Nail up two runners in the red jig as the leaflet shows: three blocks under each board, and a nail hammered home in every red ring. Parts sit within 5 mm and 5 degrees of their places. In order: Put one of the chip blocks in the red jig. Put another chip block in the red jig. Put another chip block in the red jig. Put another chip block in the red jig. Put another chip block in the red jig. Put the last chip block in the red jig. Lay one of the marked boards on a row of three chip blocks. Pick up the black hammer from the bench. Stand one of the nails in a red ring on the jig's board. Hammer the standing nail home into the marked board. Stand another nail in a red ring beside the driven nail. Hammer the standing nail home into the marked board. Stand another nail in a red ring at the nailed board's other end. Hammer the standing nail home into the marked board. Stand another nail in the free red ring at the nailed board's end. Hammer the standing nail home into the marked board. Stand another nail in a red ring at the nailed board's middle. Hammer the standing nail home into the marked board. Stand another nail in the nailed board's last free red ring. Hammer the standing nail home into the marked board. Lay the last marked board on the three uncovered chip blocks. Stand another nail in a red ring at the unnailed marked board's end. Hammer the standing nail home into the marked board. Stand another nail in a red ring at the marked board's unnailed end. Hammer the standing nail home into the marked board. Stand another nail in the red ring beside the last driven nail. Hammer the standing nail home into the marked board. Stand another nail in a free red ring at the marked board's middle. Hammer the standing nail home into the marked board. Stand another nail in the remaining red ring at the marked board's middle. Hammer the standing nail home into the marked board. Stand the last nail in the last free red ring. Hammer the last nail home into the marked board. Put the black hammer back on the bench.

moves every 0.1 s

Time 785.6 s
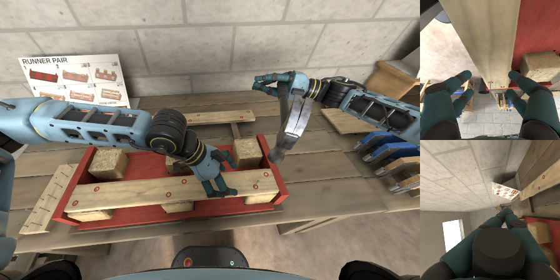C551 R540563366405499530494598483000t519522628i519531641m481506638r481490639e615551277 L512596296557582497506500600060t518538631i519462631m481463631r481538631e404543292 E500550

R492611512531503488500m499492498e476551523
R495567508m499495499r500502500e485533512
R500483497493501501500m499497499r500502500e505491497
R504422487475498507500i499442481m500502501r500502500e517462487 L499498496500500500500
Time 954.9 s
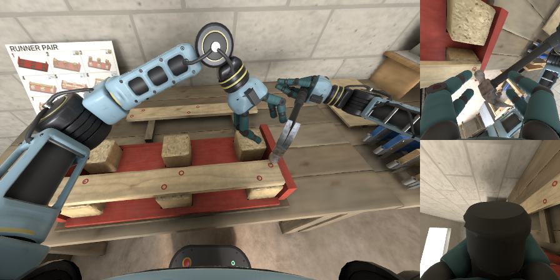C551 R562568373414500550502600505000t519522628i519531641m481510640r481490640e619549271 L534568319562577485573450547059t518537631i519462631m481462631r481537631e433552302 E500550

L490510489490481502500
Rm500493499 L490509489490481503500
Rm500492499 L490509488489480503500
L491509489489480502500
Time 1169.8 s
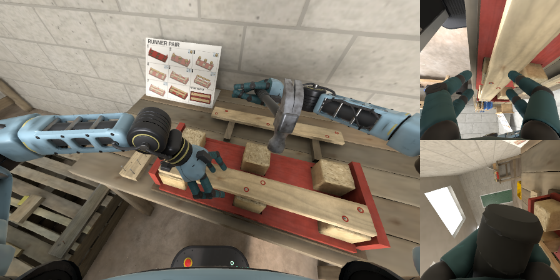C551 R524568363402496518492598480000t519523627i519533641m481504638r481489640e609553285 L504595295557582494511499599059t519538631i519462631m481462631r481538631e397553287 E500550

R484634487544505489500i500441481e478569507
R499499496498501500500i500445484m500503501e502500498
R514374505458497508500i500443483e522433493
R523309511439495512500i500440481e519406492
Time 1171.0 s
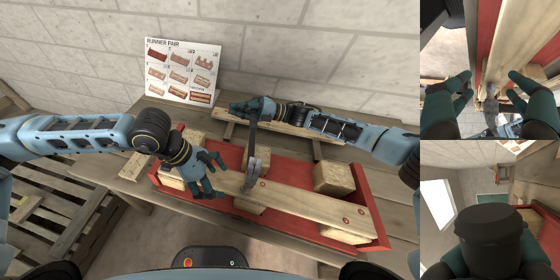C551 R523576361402496519494599489000t519524627i519533641m481520641r481489640e607560285 L504596294557582494511500599059t519538631i519462631m481462631r481538631e397553286 E500550

R515365505456497510500i500452490m500494499e509437493
R499498496497500500500i500465495
R484625489538503490500i500462495m500494499e489562509
R477692486562506486500i500459494m500497500e472597513
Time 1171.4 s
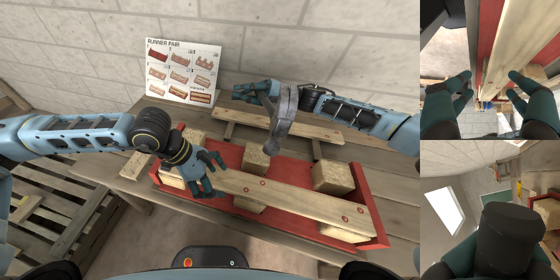C551 R522577362402496518494599489000t519526625i519537641m481510639r481490640e609553285 L504595295557582494511500599059t519538631i519462631m481462631r481538631e397553287 E500550

R484632487544505490500i500453493m500499500e478567507
R499498495499501500500i500452491m500497500e502499499
R514373505459497507500i500449490e522433493
R522309510439495512500i500446488m500501500e520406490
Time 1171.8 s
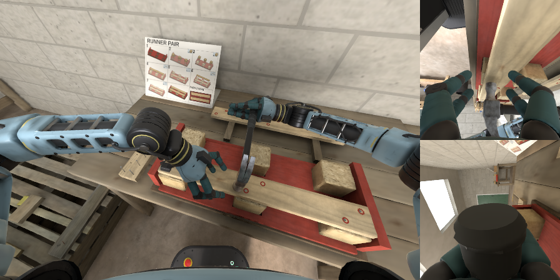C551 R523576361402496519494599489000t519524626i519534641m481522641r481489640e608561285 L504596294557582494511500599059t519538631i519462631m481462631r481538631e397553286 E500550

R515365505455496510500i500458493m500495499e509436493
R499498496497500500500i500463495
R484626489539504490500i500460494m500493499e489560510
R477692486562506486500i500456493m500495499e472597513
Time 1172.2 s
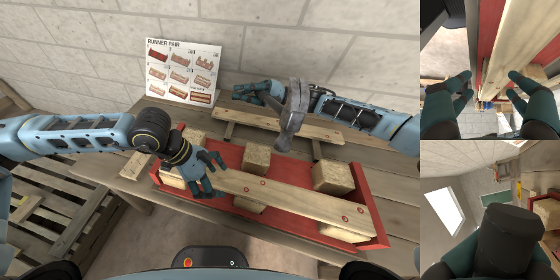C551 R522577361402496518494599489000t519525625i519537641m481513640r481490640e609553284 L504595295557582494511500599059t519538631i519462631m481462631r481538631e397553287 E500550

R484633486544504490500i500454492m500497499e477569508
R499499496499501499500i500450490m500496499e501501500
R513373505459498507500i500447489m500498500e523432493
R522308511440496513500i500445488e520408491
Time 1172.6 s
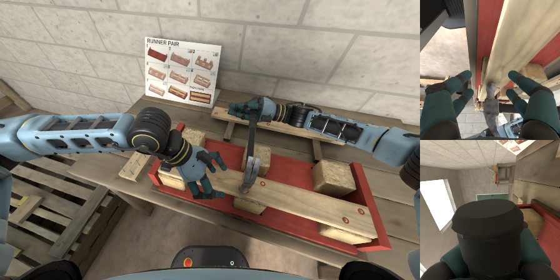C551 R522576361402496519494599489000t519524626i519534641m481520641r481489640e608560285 L504595294557582494511500599059t519538631i519462631m481462631r481538631e397552286 E500550

R515365505456497510500i500451490m500497500e509436493
R499498496497499499500i500466496
R484625489539503490500i500462495m500494499e489560509
R477691486562505486500i500458494m500496499e472598513
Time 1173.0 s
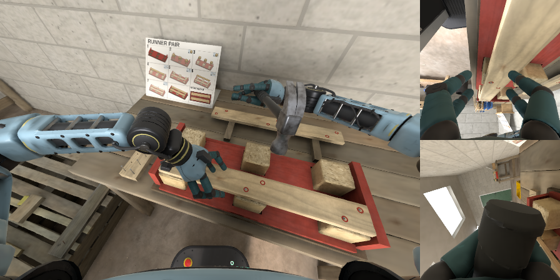C551 R522577361402496518494599489000t519525625i519537641m481512640r481490640e609553285 L504595295557582494511500599059t519538631i519462631m481462631r481538631e397552287 E500550

R484632487544505490500i500454493e479568506
R499498495499502500500i500451491e503498498
R514373505459498507500i500448490e523433492
R522309510440495513500i500446488e520407490
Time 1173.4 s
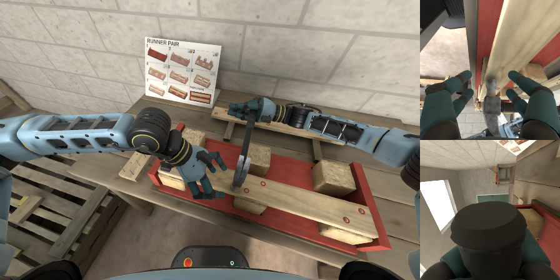C551 R522576361402496519494599489000t519524626i519534641m481521641r481489640e608560284 L504595294557582494511500599059t519538631i519462631m481462631r481538631e397552286 E500550

R515366505456496510500i500453491e509438493
R499498496497500500500i500461494m500489499
R484624489538503490500i500458493m500492499e489560509
R477690485562505486500i500454492e472595513
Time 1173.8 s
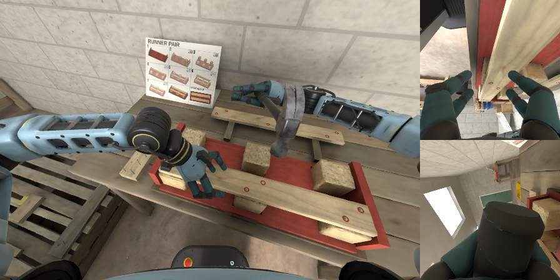C551 R522578361402496519494599489000t519525625i519537641m481510640r481490640e610553284 L504595295557582494511500599059t519538631i519462631m481462631r481538631e397552287 E500550

R485631486544504490500i500450490m500499500e477567509
R499498495499501500500i500449490m500501500e502499499
R509419503472500503500i500445487m500500499e518457495
R511437506476500502500i500442486m500501500e511465499
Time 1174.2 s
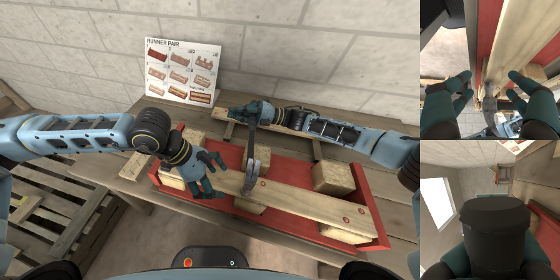C551 R522584360402497519496600496000t519525626i519535641m481517641r481489640e608562285 L504595294557582494511500599059t519538631i519462631m481462631r481538631e397552287 E500550

R506487506487500499500i500441484m500496499e499489503
R503511505i500440483m500497500e495500505
Rm500496499e496501504
Ri500440482m500490498
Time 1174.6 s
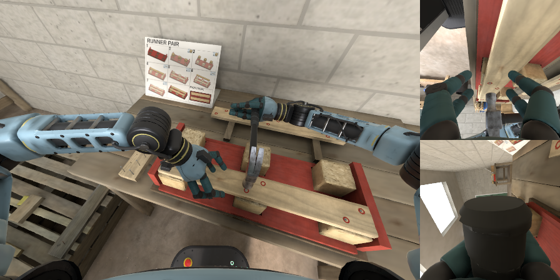C551 R523585361402499519497600491000t519524626i519534641m481518641r481490640e607560285 L504596294557582494511500599059t519538631i519462631m481462631r481538631e397552286 E500550

Rm500488498
Ri500439481m500488498
Ri500440482m500487498
Ri500439481m500488498 L498500500t500494500i500506500m500506500r500494500
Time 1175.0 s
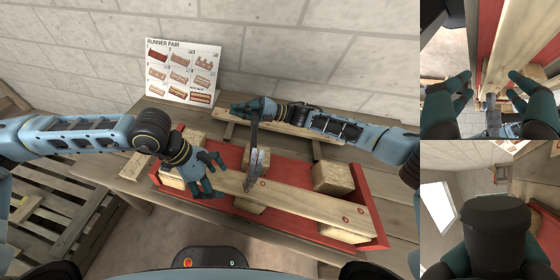C551 R523586361402499519497600492000t519524626i519534641m481514640r481490640e607560285 L504596295557582494511500599059t519538631i519462631m481462631r481537631e397553287 E500550

R499498499i500440481m500491498 L492499502t500488500i500512500m500512500r500488500
Ri500439481m500490498 L483499504500501501500t500488500i500512500m500512500r500488500
Ri500440481m500489498 L467498508500502501500t500488500i500512500m500512500r500488500
Ri500440481 L453498512501504502500t500488500i500512500m500512500r500488500
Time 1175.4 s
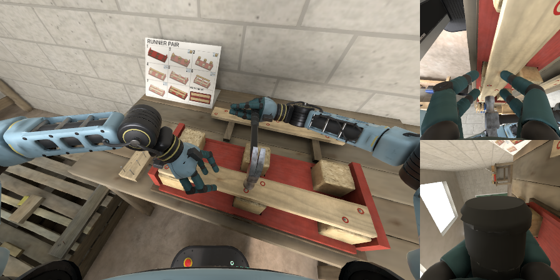C551 R523585361402498519497600492000t519524627i519533641m481513640r481490640e607560285 L497595297556582493513500599031t519523631i519476631m481476631r481524631e393553283 E500550

Rm500488497 L444498515501504502500t500492500
L441498516501505503500t500494498i500511497m500511497r500489497
L441498516500505503500t500497500i500504500m500504500r500496500
Rm500490498 L440498517500505503500t500493498i500510496m500510496r500490496
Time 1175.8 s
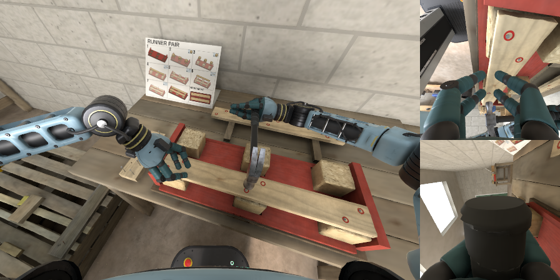C551 R523585361402498519497600492000t519524627i519533641m481510639r481490640e608560285 L477595302554584491518499598013t519515630i519486630m481486630r481514630e383553269 E500550

Rm500490498 L440498517500504503500t500486494i500521490m500521490r500479490
R501498499m500491498 L440498517500504504500t500498500i500504499m500504499r500496499
R505493499494501499500m500491498 L440498516500505504500t500495499i500509497m500509497r500491497
R512487500492503500500m500492498 L440498516500505504500t500507504i500490505m500492504r500508504
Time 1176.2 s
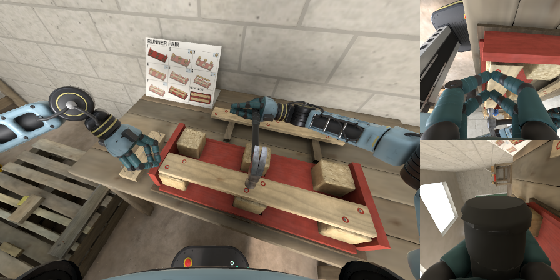C551 R524585361402499520497600491000t519524627i519533641m481511640r481490640e608560285 L455594308550586488523500597000t519508629i519495627m481494628r481506628e377552258 E500550

R523477501489505501500m500490498e513486489 L441498516501504503500i500491504
R534468502487506502500e516483485 L441500516501504503500
R541461502485507503500m500489497e518481481 L441503516t500502500
R544458502485508503500m500487497e518480479 L441506515500503502500
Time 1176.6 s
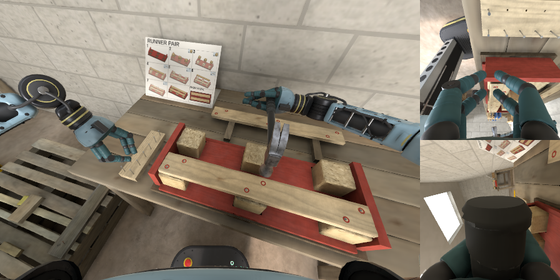C551 R535573363404499528493598481000t519524627i519533641m481511640r481490640e614555279 L435594314548587487527499596012t519515631i519486631m481486631r481513631e376552252 E500550

R544459502484508503500e515480478 L441511514
R541460502485508503500e513483481 L444513513r500501500
R528472502488505503500e507487488 L460510509
R514485500e503494495
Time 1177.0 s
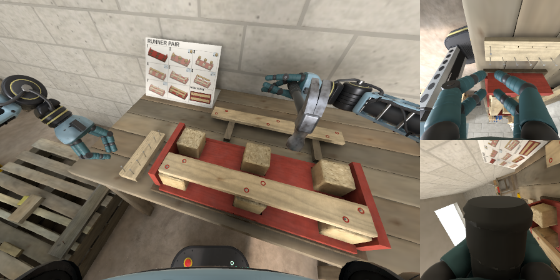C551 R548562365407499536488595471000t519524627i519533641m481510640r481490640e619549272 L417598318548587486529500596012t519515631i519486631m481486631r481514631e375552250 E500550

Re499497502
Rm500491497
hold
hold
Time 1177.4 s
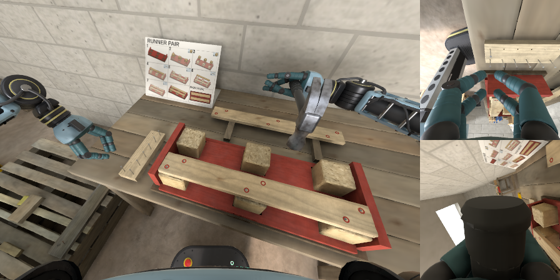C551 R549561364407499536488595471000t519524627i519533641m481508639r481490640e619549271 L417598318547587486529500596012t519515631i519486631m481486631r481514631e375552250 E500550

Rm500490497
hold
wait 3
Rm500492498
hold
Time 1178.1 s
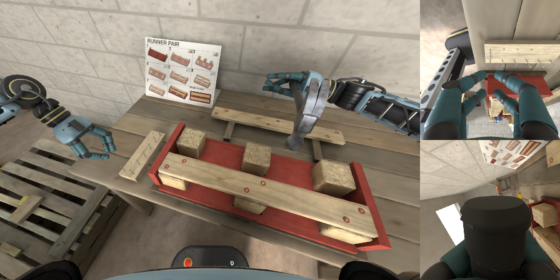C551 R549561365407499536488595471000t519524627i519533641m481507638r481490640e619549271 L417598318547587486528500596012t519515631i519486631m481486631r481514631e375552250 E500550

L499503499
L498510499
Rm500492499 L497522499
L496537500
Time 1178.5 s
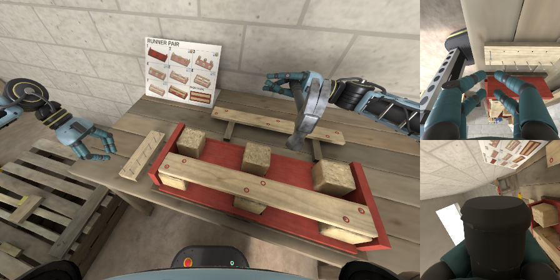C551 R549561364407499536488595471000t519524627i519533641m481508639r481490640e619549271 L416601318547587486528500596012t519515631i519486631m481486631r481514631e375552250 E500550

R500498499495500501500m500493499 L495545500
Rm500494499 L495545500
Rm500494499 L496539500501499501500
R500499498496500500500 L497531499
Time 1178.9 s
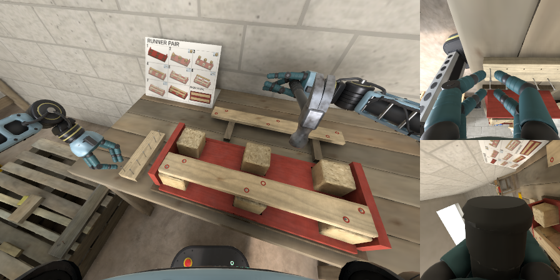C551 R549561365407498536487595471000t519524627i519533641m481513640r481490640e619549271 L415617319547587486529500596012t519515631i519486631m481486631r481515631e376555252 E500550

R500499498 L499525499
Rm500492498 L500522498
L500518499
R499498499 L500511499
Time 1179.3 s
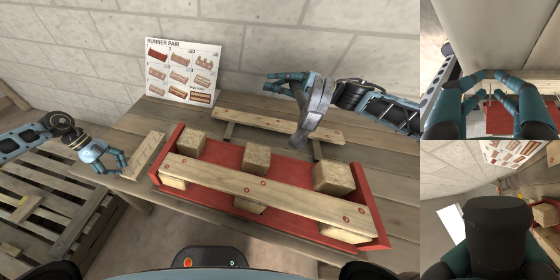C551 R549561365407498536487595471000t519524627i519533641m481514640r481490640e619549271 L414625319547587486528500596012t519515631i519486631m481486631r481515631e376557253 E500550

hold
Rm500491498
Rm500490498
hold
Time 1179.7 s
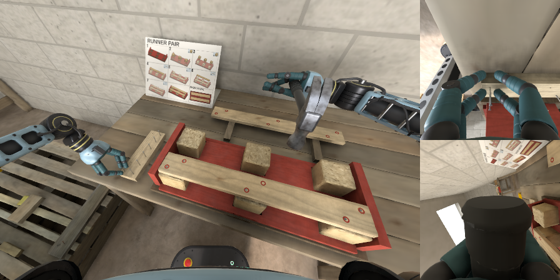C551 R549561365407498536487595471000t519524627i519533641m481513640r481490640e619549271 L415626319546588487528500596012t519515631i519486631m481486631r481515631e376557253 E500550

Rm500488497
hold
Rm500488497
Rm500490497
Rm500490497
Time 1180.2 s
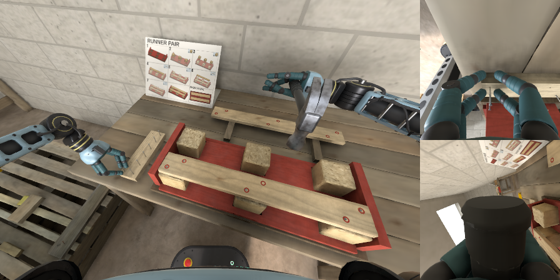C551 R549561365407498536487595471000t519524627i519533641m481508639r481490640e619549271 L415626319546588487528500596012t519515631i519486631m481486631r481515631e376557253 E500550

hold
Rm500490497 L500499499
hold
Rm500492498
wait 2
Rm500492498
Rm500492498
Rm500493498
hold
Rm500493499 L500500498
hold
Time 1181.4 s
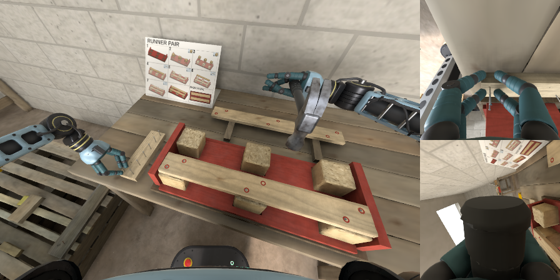C551 R549561365407498536487595471000t519524627i519533641m481508639r481490640e619549271 L415626319546588487528500596012t519515631i519486631m481486631r481515631e376557253 E500550

Rm500494499
Rm500494499 L500500499
Rm500495499 Lt500496500i500505500m500505500r500496500
hold
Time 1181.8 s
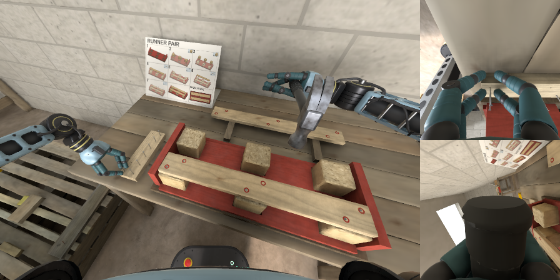C551 R549561365407498536487595471000t519524627i519533641m481514640r481490640e619549271 L415627319546588487528500596011t519514631i519487631m481487631r481514631e376557253 E500550

Lt500496500r500496500
Lt500496500i500505500m500505500r500495500
Lt500496500i500505500m500505500
Rm500491498 Lt500495500i500505500m500505500r500495500
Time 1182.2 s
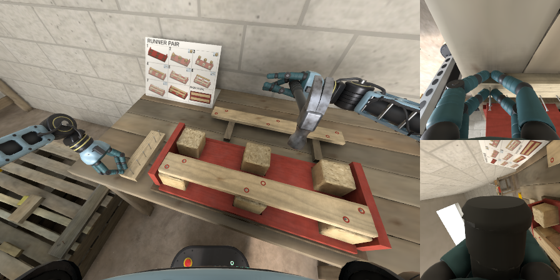C551 R549561365407498536487595471000t519524627i519533641m481515641r481490640e619549271 L415627319546588487528500596000t519508631i519493631m481492631r481509631e376557253 E500550

Rm500490498 Lt500499500i500501500m500501500r500499500
Li500502499m500502499r500497499
Rm500487497 Lt500500499m500502498
hold
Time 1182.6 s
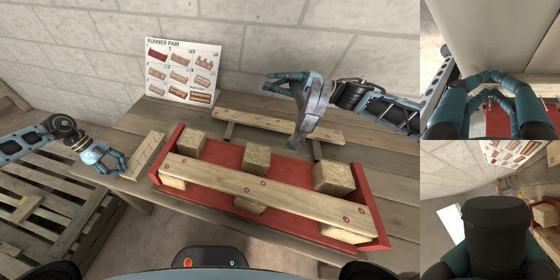C551 R549561365407498536487595471000t519524627i519533641m481513640r481490640e619549271 L415627319546588487528500596000t519508631i519494631m481493631r481509632e376557253 E500550

Rm500487497 Li500501499
hold
L500498499
L500495499
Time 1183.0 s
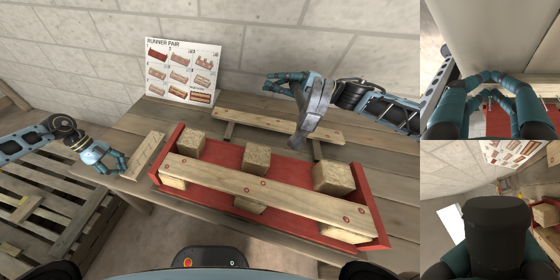C551 R549561365407498536487595471000t519524627i519533641m481510639r481490640e619549271 L415627319546588487528500596000t519508631i519493631m481492631r481509631e376557253 E500550

L500491499
L500486499
L500479498
L501471498
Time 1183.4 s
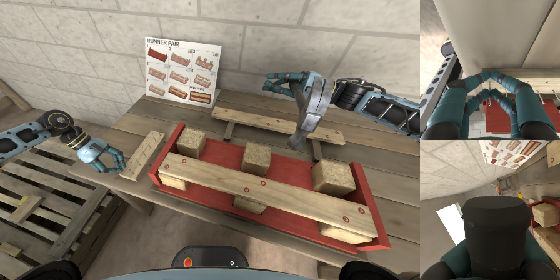C551 R549561365407498536487595471000t519524627i519533641m481510639r481490640e619549271 L415622319546588487528500596000t519508631i519493631m481492631r481509631e376556252 E500550

L502461498
Rm500491498 L504450498
L507443497e498489499
L513443496e499489502
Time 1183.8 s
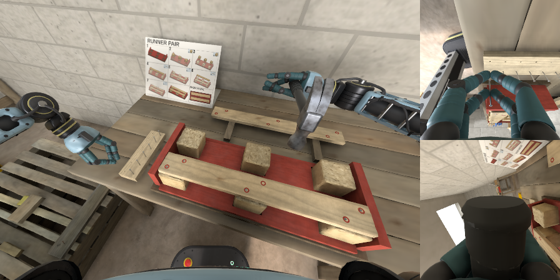C551 R549561365407498536487595471000t519524627i519533641m481510640r481490640e619549271 L416606318546588487527499596000t519508631i519493631m481492631r481509631e375553250 E500550

L521451494e501491505
L534467492e502495508
L547480490e503498511
L557491489e504500515
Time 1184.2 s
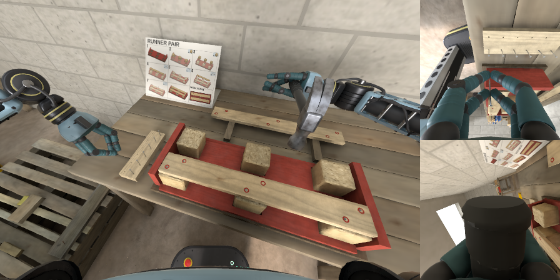C551 R549561365407498536487595471000t519524627i519533641m481511640r481490640e619549272 L426593317546588487528500596000t519508631i519493631m481492631r481509631e375551251 E500550

L562496488e506501519
L564499488e507501523
L564499488
Rm500489497 L564500487
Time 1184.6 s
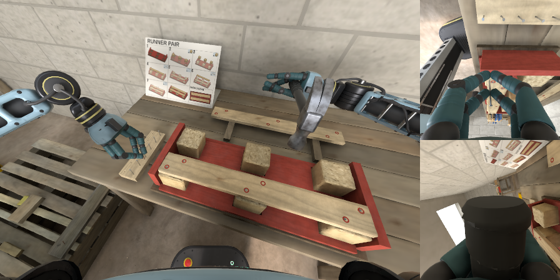C551 R549561365407498536487595471000t519524627i519533641m481511640r481490640e619549271 L448592313546588487528500596000t519508631i519493631m481492631r481509631e378551259 E500550

L565500487
L565500487501500498500
L565499487
L565499487e528498540
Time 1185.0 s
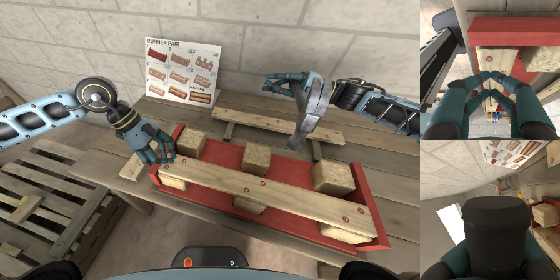C551 R549561365407498536487595471000t519524627i519533641m481508639r481490640e619549271 L471592310546588487528500596000t519508631i519493631m481492631r481509631e384552271 E500550

L565499487501500499500
L564500488
L564500488
L564500487
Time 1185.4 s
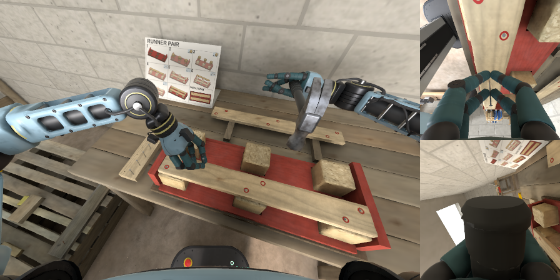C551 R549562365407498536487595471000t519524627i519533641m481508639r481490640e619549271 L493592306546588487528499596000t519508631i519493631m481492631r481509631e397551286 E500550

Rm500493498 L565499487
L565499487
L563500487
L560502488e556496520
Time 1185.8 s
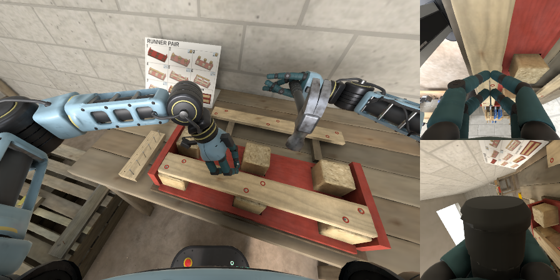C551 R549562364407498536487595471000t519524627i519533641m481508639r481490640e619549271 L516592303546588487528500596000t519508631i519493631m481492631r481509631e415550298 E500550

L553506488e548496514
L541512489e538501509
L527514492
Rm500493499 L514510495
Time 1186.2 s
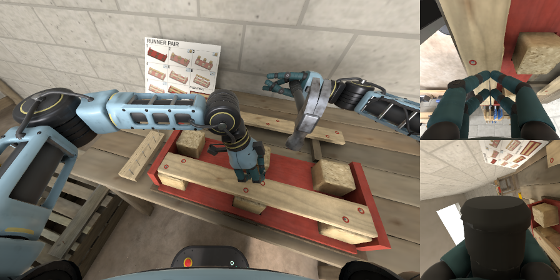C551 R548561364407498536487595471000t519524627i519533641m481508639r481490640e618549271 L532596299546588487528499596000t519508631i519493631m481492631r481509631e430549302 E500550

L505505497501500499500
Rm500494499
Rm500494499 L499500499
hold
